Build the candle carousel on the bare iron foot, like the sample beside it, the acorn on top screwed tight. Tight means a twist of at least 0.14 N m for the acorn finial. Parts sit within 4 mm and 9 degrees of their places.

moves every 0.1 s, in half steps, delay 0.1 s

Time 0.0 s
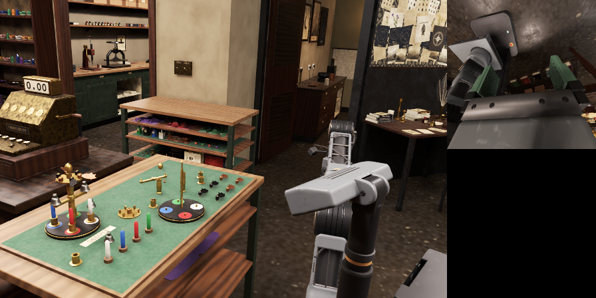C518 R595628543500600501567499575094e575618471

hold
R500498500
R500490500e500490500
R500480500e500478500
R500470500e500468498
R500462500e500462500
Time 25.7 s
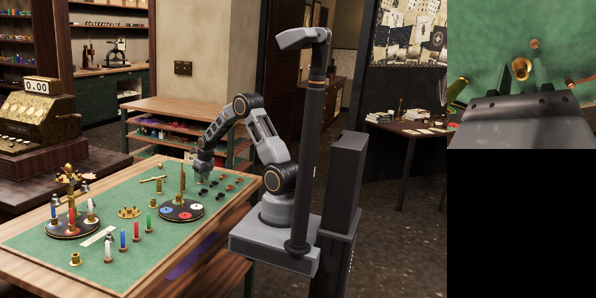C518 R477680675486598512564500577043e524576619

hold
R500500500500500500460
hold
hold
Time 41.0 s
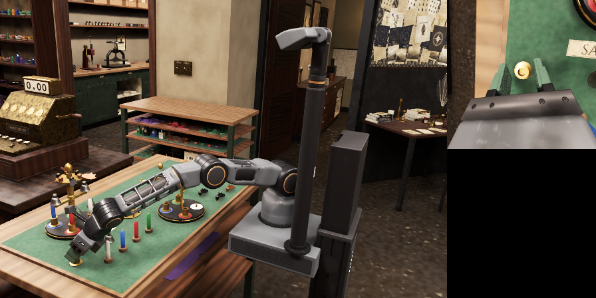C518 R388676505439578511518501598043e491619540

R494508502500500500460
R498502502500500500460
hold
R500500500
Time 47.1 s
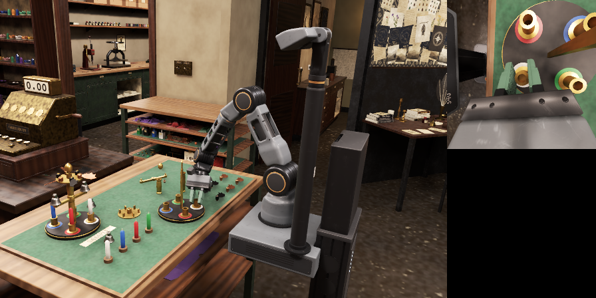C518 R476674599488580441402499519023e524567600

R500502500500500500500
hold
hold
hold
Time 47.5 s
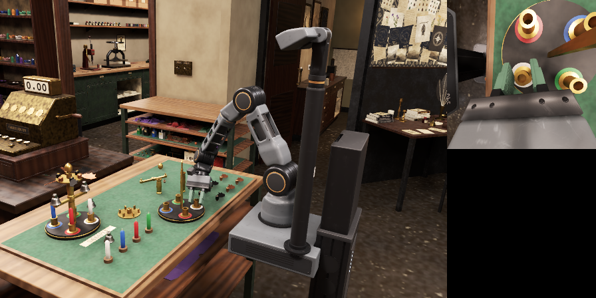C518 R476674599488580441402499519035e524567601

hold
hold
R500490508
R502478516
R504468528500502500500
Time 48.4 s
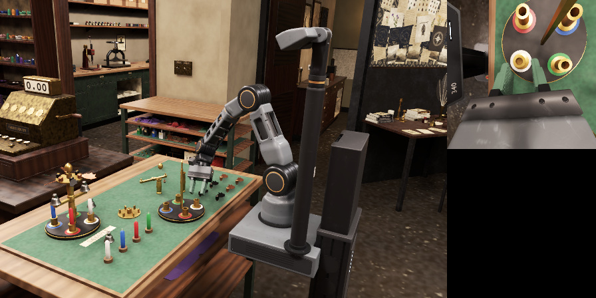C518 R476664611484579441403499525041e530565603

R489470594494524502500
R485474594492528502500
R481478594492530502500
R475486594492532504500
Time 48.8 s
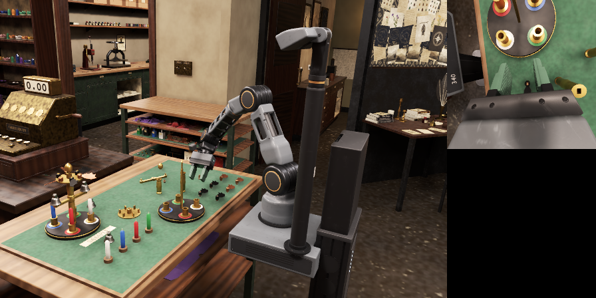C518 R474658632471575441410499543041e531568612

R467496590494532504500
R462506572494526504500
R462514550496518504500
R468518530
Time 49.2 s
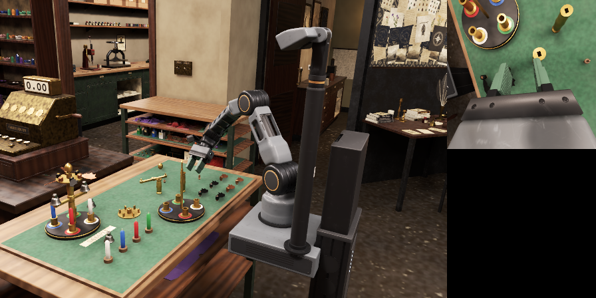C518 R467657649457571444420500560041e528575621

R474516516500504500500
R486510504
hold
hold
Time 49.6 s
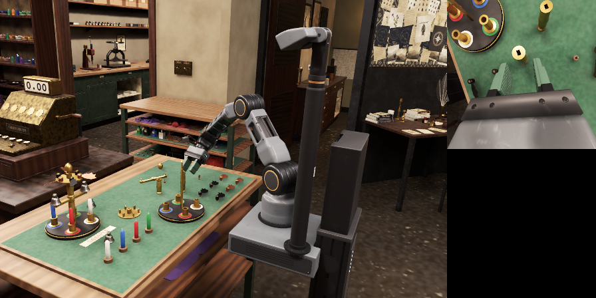C518 R463660652456571445422500563041e526578623

hold
R496508494500504500500
R492516488500506500500
R486524480500506500500
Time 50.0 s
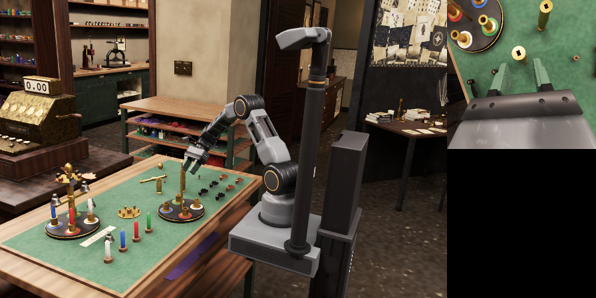C518 R462661651455571446423500564041e525578622

R480530476
R480530476
R484524482500500500460
R492514488
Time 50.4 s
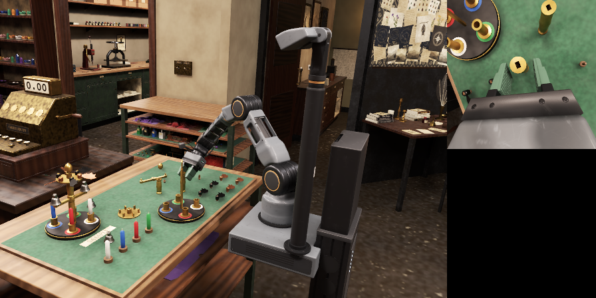C518 R458667647453571447424500565041e522579622

R496506496
hold
hold
hold
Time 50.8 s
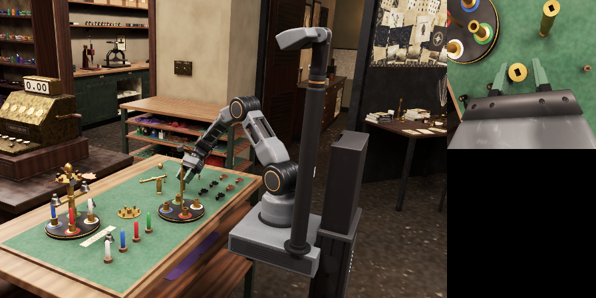C518 R457668646453571447424500565029e522580622

hold
hold
hold
R500486500
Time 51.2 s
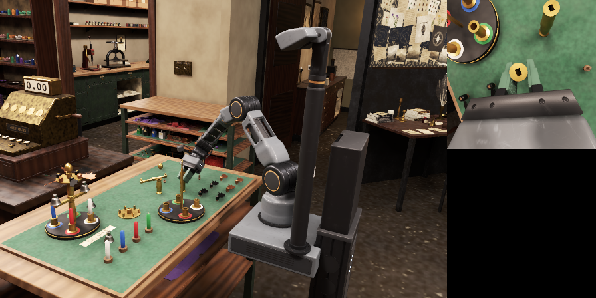C518 R457668646454571447424500565022e522580622

R500470500
R500454492
R502444482
R506428462
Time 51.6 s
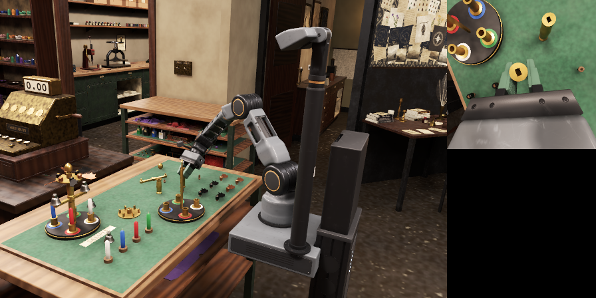C518 R457660644453571447425499566022e525575618

R508416446
R508410438
R508412436
R508414434
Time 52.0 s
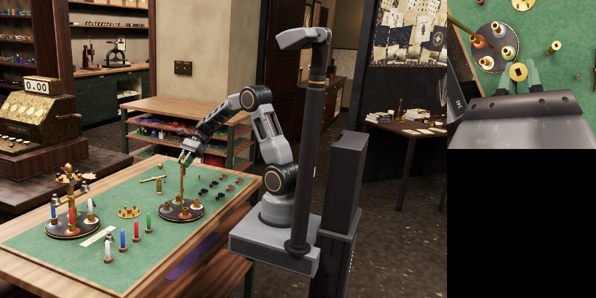C518 R459641631453571447425499566022e533564604

R508414434
R508416434
R508416432
R508420428500498500500
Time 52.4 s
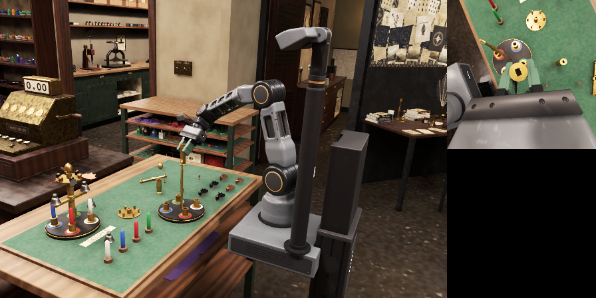C518 R461623616453571447425499566022e543558591

R506426426
R506446430500500500500
R504468438500500500500
R502486452
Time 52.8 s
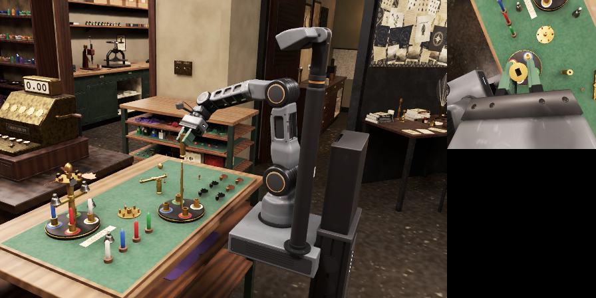C518 R462611601454571447424499565022e553556582

R500498466
R500500482
hold
hold
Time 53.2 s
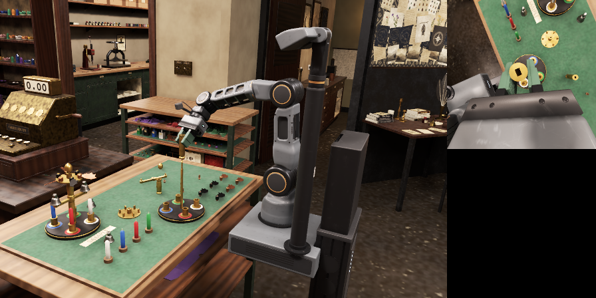C518 R462611596454571447424499565022e555556580

hold
R500500502
R500502502500500502500
R502504500498500502500
R502506500
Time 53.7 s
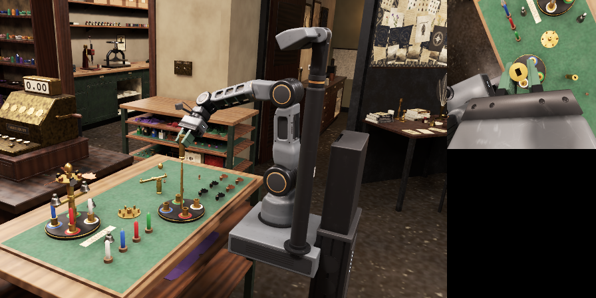C518 R462611596453570447424499565022e555556580

R500506500
R500508500
R500510500
R500510500
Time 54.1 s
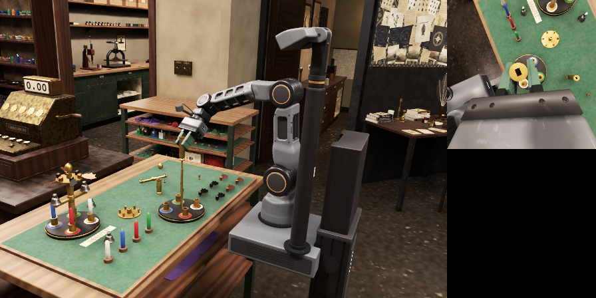C518 R462613596453570446424499565022e554556580

R500510500
R502510500
R502510502
R500510502
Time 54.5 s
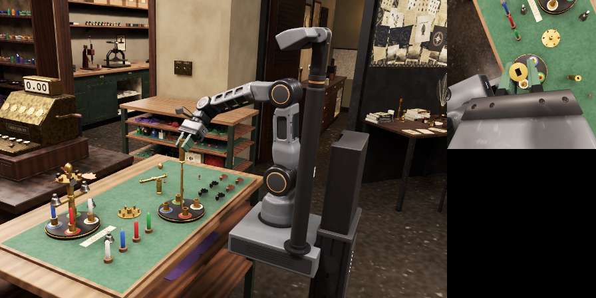C518 R462616596453570446424499565022e554556581

R500510500
R500510500
R500510500
R500510500
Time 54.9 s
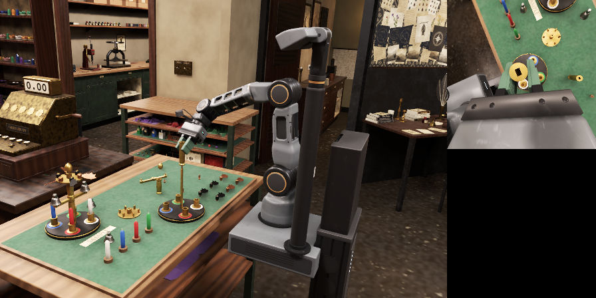C518 R462618596453570446424499565022e553556581

R500510500
R500510500
R500510500
R502510500
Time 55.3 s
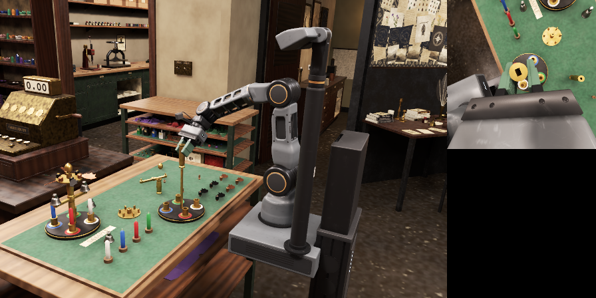C518 R462621596453570446424499565022e552556582

R502510500
R500510500
R500510500
hold
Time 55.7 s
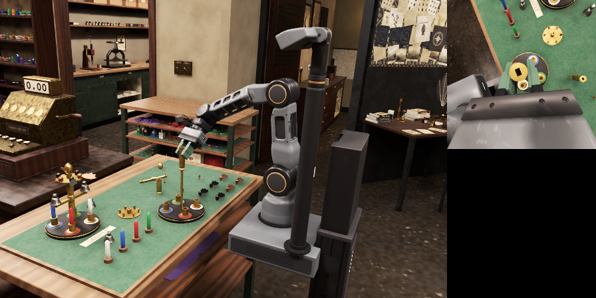C518 R462623596453570446424499565022e551556582

hold
R500500502
hold
R500500500
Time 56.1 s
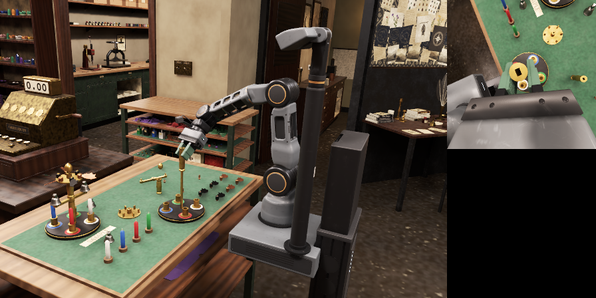C518 R462624596453570446424499565022e551556582

R500510498
R500526498
R500546500
R500564500
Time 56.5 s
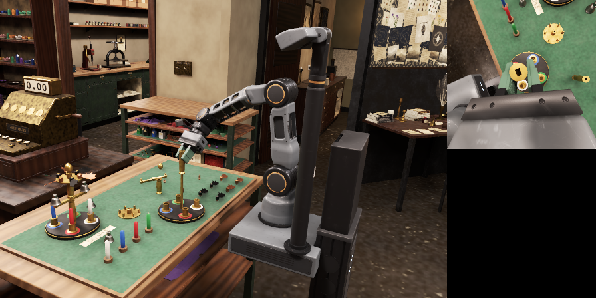C518 R462630596453570446424499565022e549556584

R500584500
R500598500
R500602500
R500596500
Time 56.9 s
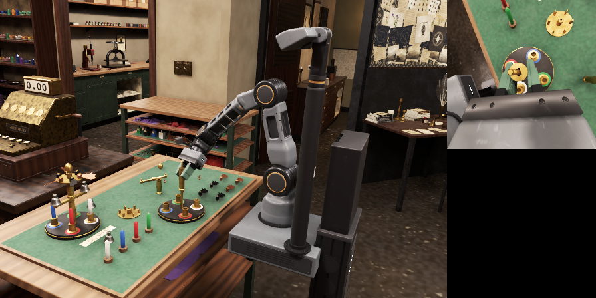C518 R461650596453570446424499565022e538559590

R500578502
R500560502
R500536502
R500520500
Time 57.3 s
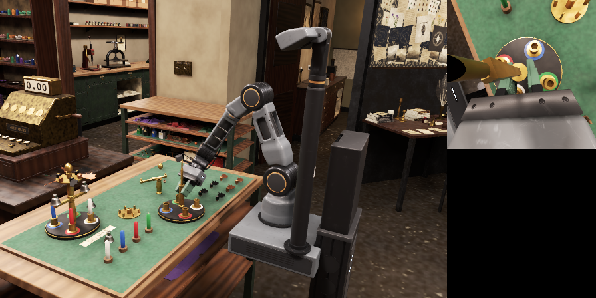C518 R461664596453570446424499565022e530563596

hold
hold
R500502500500500500513
hold
hold
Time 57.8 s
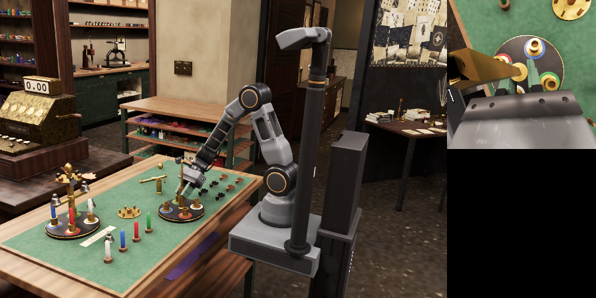C518 R461665596453570446424499565022e529563596

hold
R502498500
R506490506
R510480514
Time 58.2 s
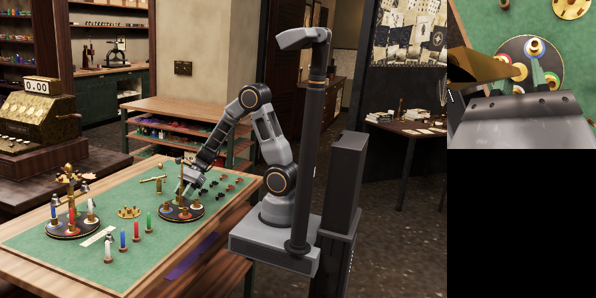C518 R462665597453570446424499565035e530563596

R518468522
R528460528500500500497
R544462514502494498500
R554468490506488496500
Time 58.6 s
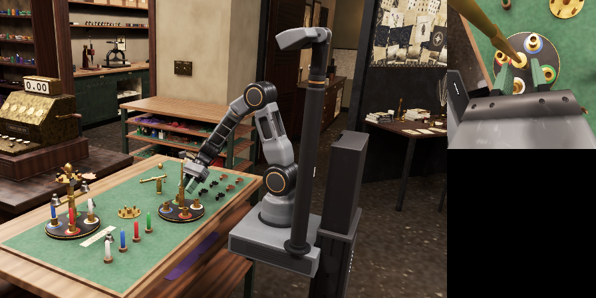C518 R467658601453570446424499565035e537560593

R554476456510480494500
R546484426512472490500
R525492410514468490500
R501498406516468492500
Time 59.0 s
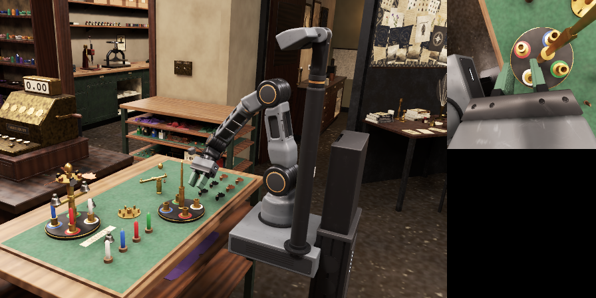C518 R477653590466577446414499551032e547556584

R479500406516468492500
R463500408514468492500
R449502410514472494500
R439504414514474496500
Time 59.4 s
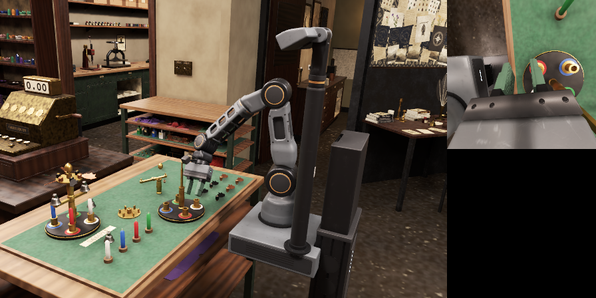C518 R472653570484585449405499530032e543557581

R433504420512476498500
R428504424512476498500
R424506428510478500500
R420508433510480500500
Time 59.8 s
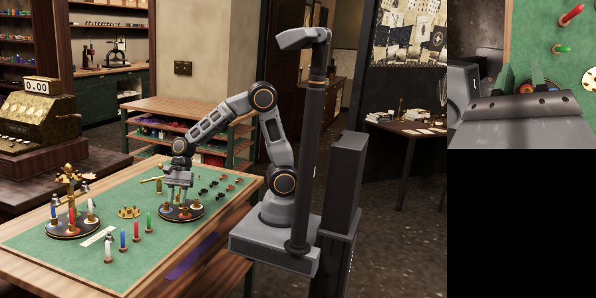C518 R458654553494590456401499512032e528562576

R418508435510482500500
R416510437508484500500
R414514441506486500500
R414518443506488502500
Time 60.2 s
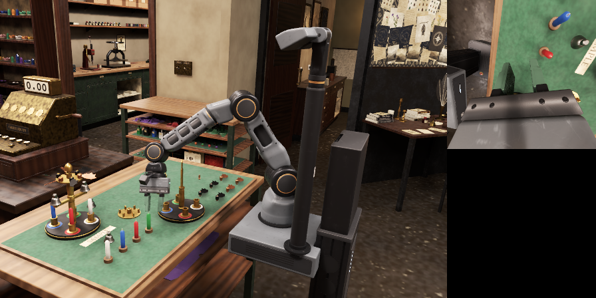C518 R440655539500593462400500498032e511571569

R424520450504492502500
R436520458502494502500
R452516470502496500500
R468514480
